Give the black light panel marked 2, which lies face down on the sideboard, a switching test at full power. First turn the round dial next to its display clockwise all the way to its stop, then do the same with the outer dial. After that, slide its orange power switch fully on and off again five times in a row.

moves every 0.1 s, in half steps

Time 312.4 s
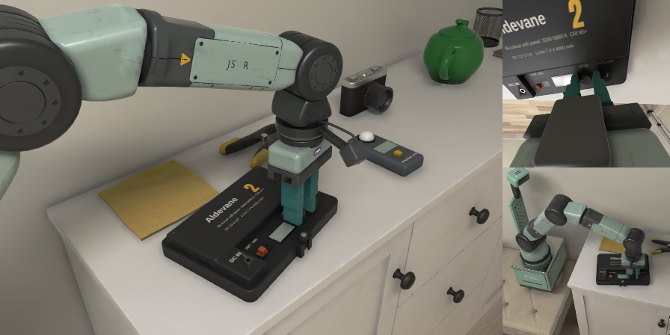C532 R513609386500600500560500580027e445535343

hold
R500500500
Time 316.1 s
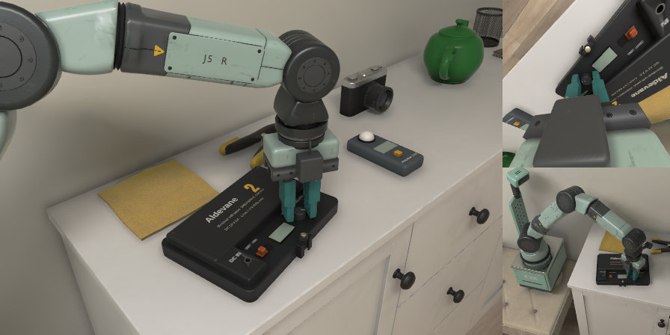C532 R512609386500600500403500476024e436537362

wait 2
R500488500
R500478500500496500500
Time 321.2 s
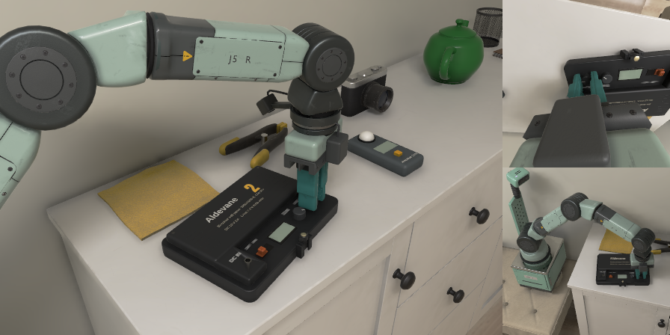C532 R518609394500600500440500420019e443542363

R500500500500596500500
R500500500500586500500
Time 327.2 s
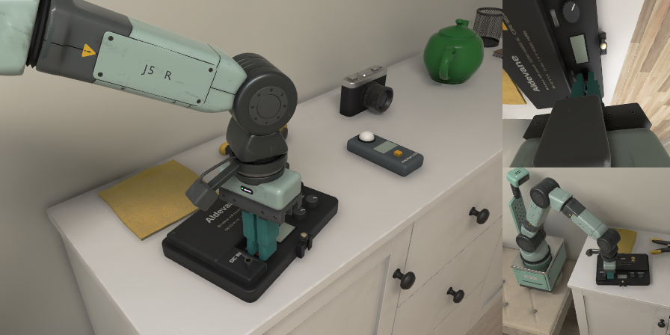C532 R498609367501600501580500440009e426522339

R504508506
R511510514
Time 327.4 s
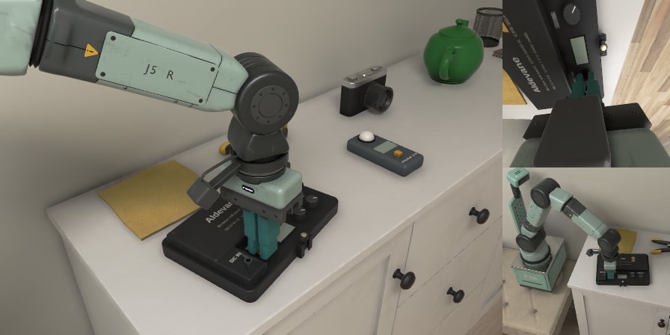C532 R499609368500600500580500440009e426523339

R512508515
R508508511
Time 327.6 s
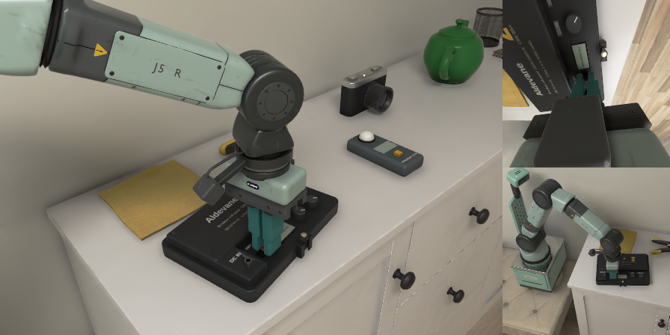C532 R500609369500600500580500440009e428524340

hold
hold
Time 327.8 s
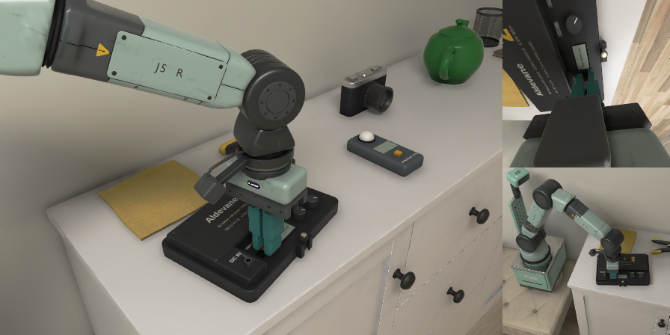C532 R500609369500600500580500440009e428524341

R496508494
R489508486
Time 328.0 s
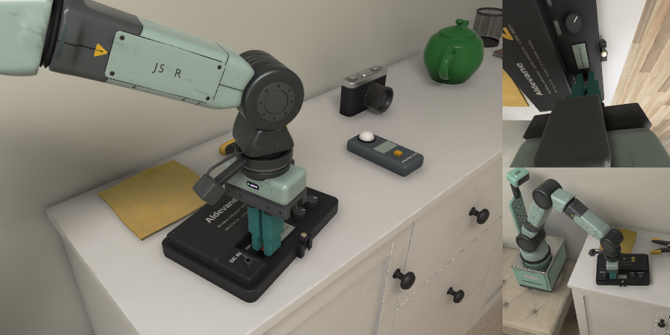C532 R499609369500600500580500440009e428524340

R488508485
R492508489
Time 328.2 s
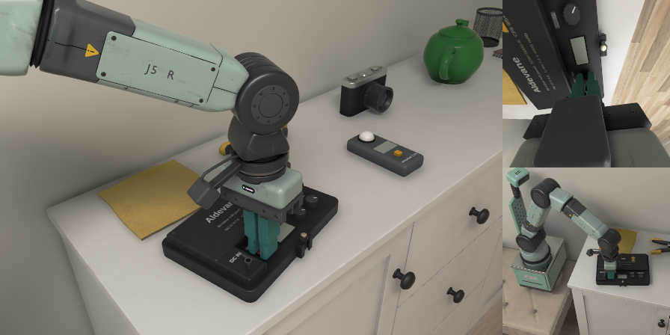C532 R498609367500600500580500440009e427523339

R495508493
R499508497
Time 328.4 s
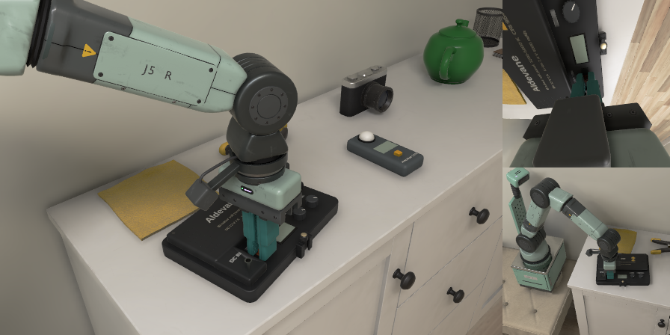C532 R498609367501600501580500440009e426523339

R504508506
R511508514
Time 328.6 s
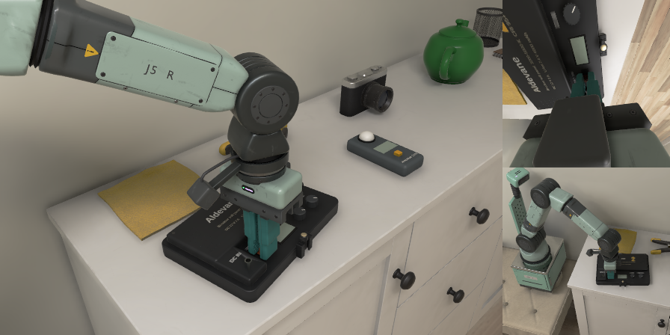C532 R499609368500600500580500440009e427523339

R511508514
R508508511
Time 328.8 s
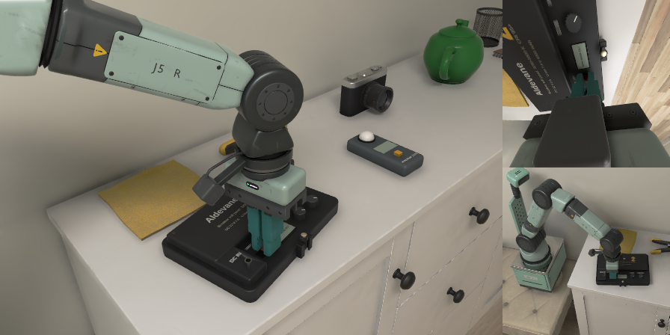C532 R500609369500600500580500440009e428524340

hold
hold
hold
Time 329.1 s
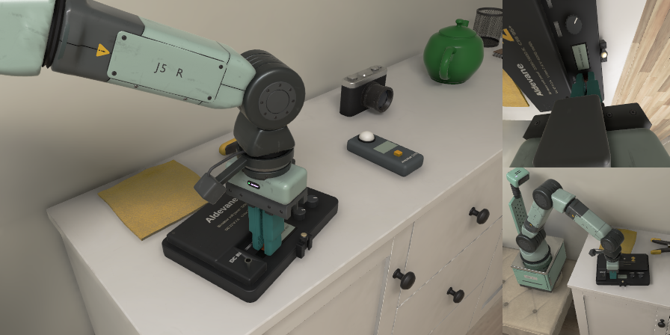C532 R500609369500600500580500440009e428524341

R496508494
R489508486
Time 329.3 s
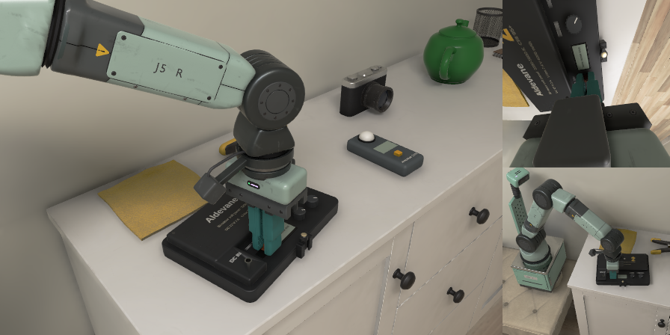C532 R500609369500600500580500440009e428524340

R488508485
R490508488
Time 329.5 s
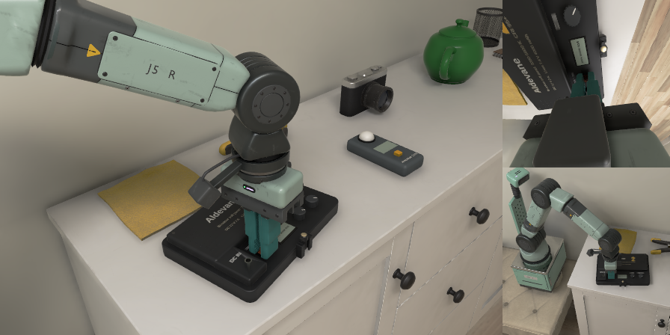C532 R498609367500600500580500440009e427523339

hold
R498508499
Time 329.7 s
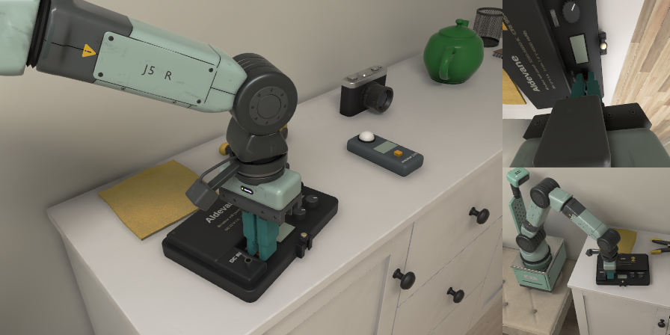C532 R498609367501600501580500440009e426523339

R504508506
R511508514
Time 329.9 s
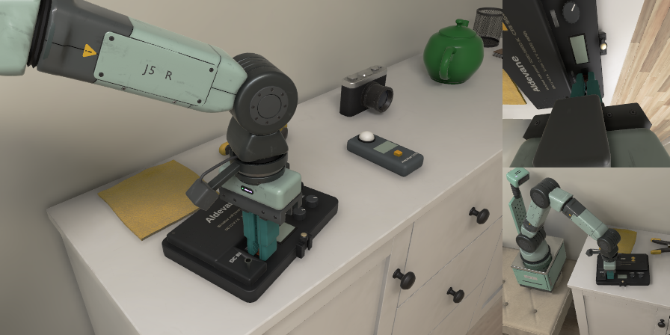C532 R498609367501600500580500440009e426523339

R512508515
R508508511
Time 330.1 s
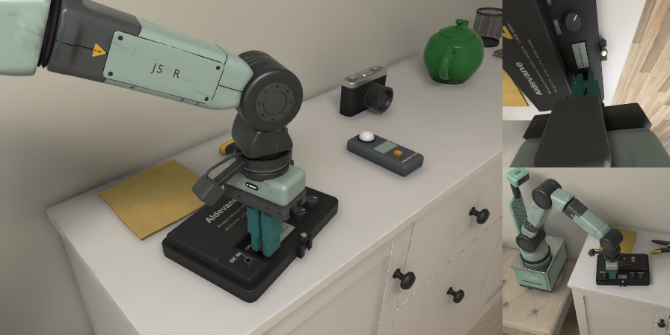C532 R500609369500600500580500440009e428524340

hold
hold
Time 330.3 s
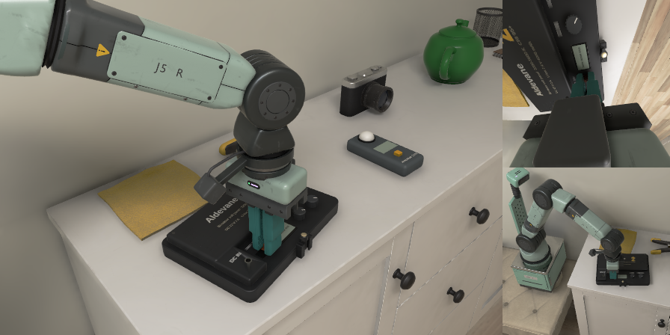C532 R500609369500600500580500440009e428524341

R496508495
R489508486
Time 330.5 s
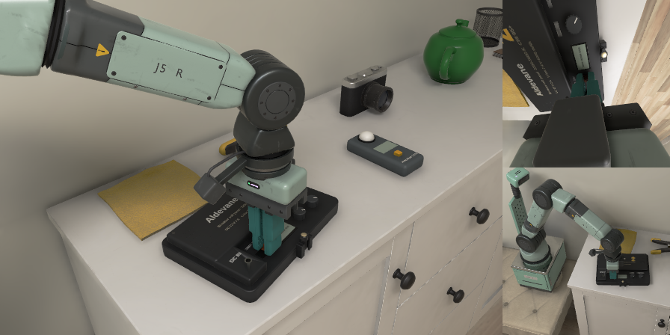C532 R500609369500600500580500440009e428524340

R488508485
R490508488
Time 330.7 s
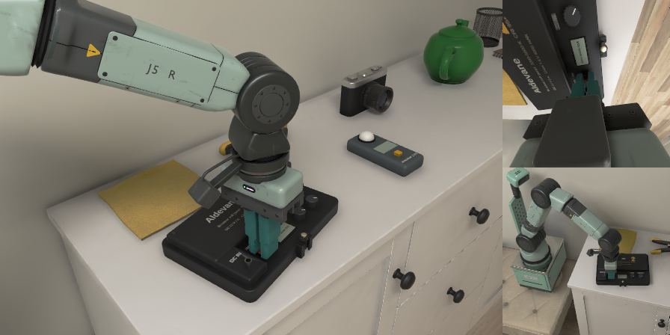C532 R499609368500600500580500440009e427523339

hold
R498508499
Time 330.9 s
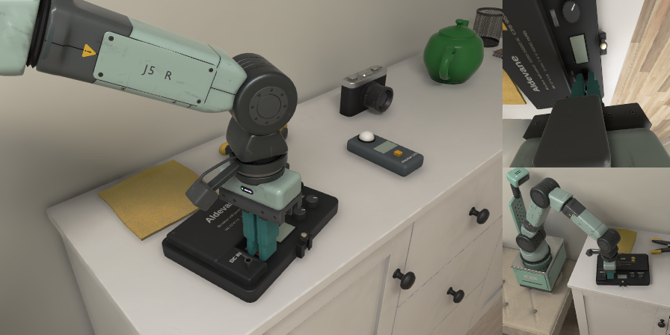C532 R498609367501600500580500440009e426523339

R504508506
R511508514
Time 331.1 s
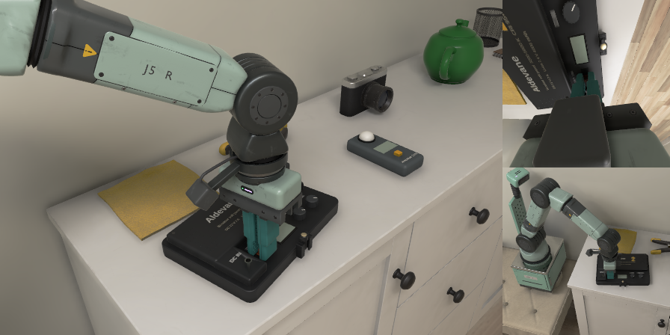C532 R498609367501600500580500440009e427523339

R512508515
R508508511
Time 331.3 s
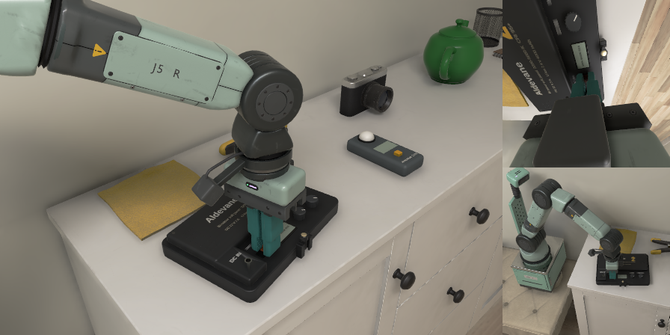C532 R500609369500600500580500440009e428524340

hold
hold
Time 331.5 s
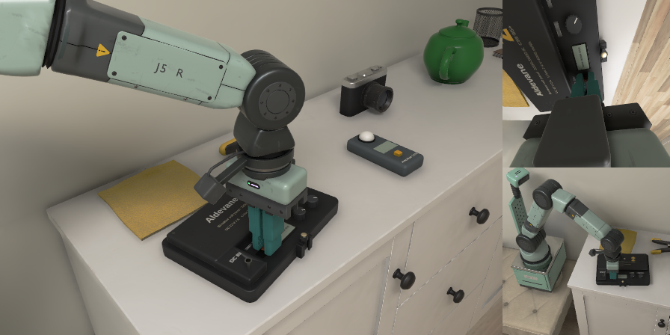C532 R500609369500600500580500440009e428524341

R496508495
R489508486
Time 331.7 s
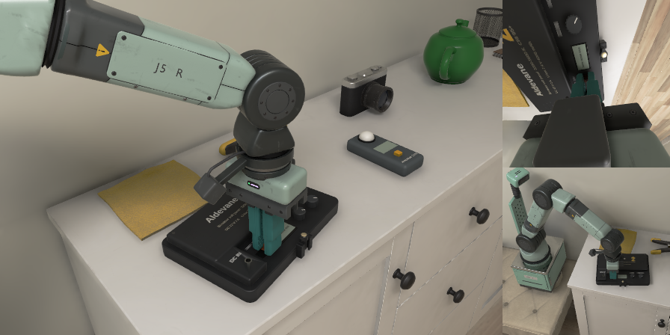C532 R500609369500600500580500440009e428524340

R488508485
R490508488
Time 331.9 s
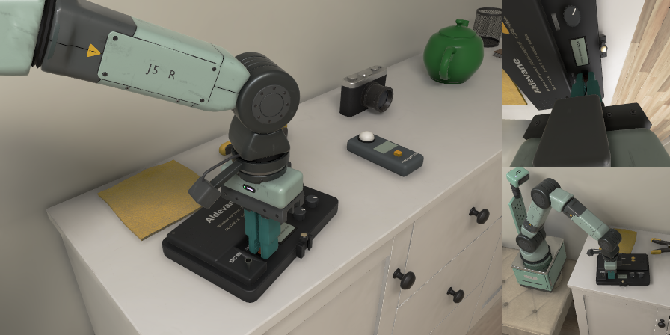C532 R498609367500600500580500440009e427523339

hold
hold
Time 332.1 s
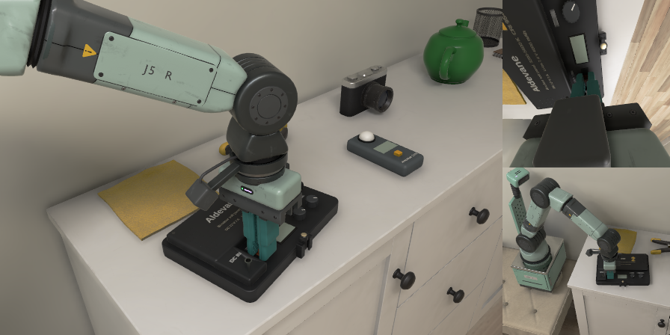C532 R498609367500600500580500440009e426523339

hold
R498504499
R498500499499500502511
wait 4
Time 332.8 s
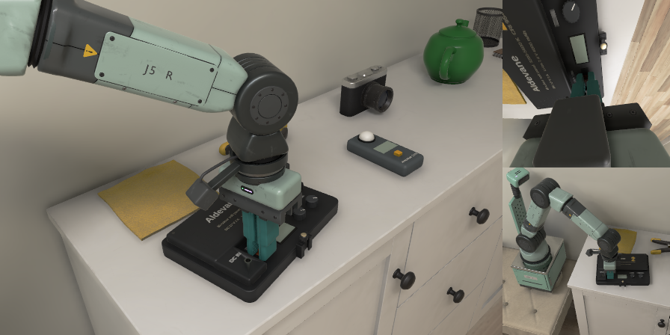C532 R498609367500600500580500440009e426523339

hold
hold
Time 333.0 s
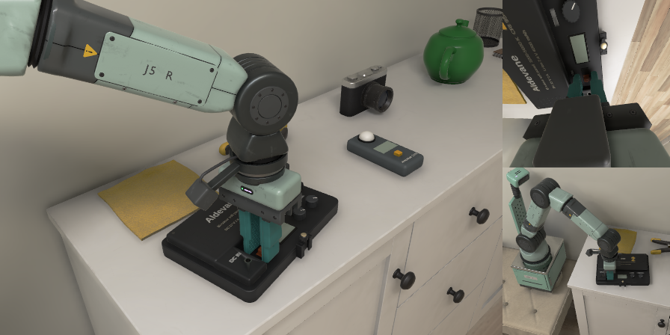C532 R498609367500600500580500440020e426523339

hold
R502496501
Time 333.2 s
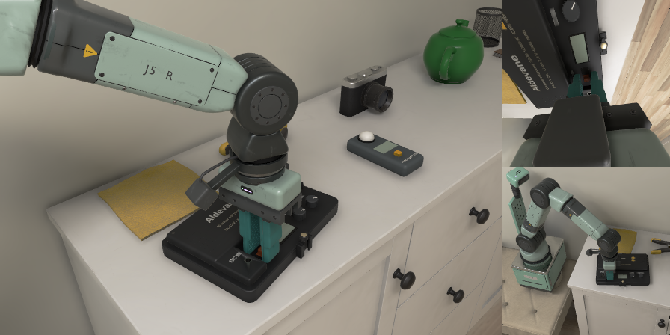C532 R498609367500600500580500440020e426523339

R502486501
R500472500500500500510
